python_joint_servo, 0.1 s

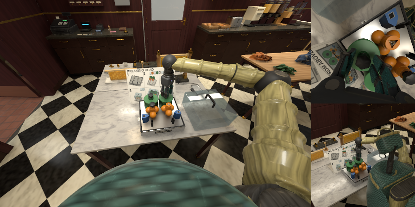R joints 93 45 89 109 93 91 -161, 702 -145 189, 0 0 -100, -71 70 0, 49. Torso joints 627. Base. Camera 130 -8 696, 68 -7 -73, -10 -100 0
arm.servo_j([1.624, 0.782, 1.555, 1.909, 1.617, 1.580, -2.810])
arm.gripper.move(0.049)
torso.move(0.627)
base.move(0.000, 0.000, 0.000)

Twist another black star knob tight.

arm.servo_j([1.624, 0.783, 1.554, 1.911, 1.616, 1.579, -2.820])
arm.gripper.move(0.009)
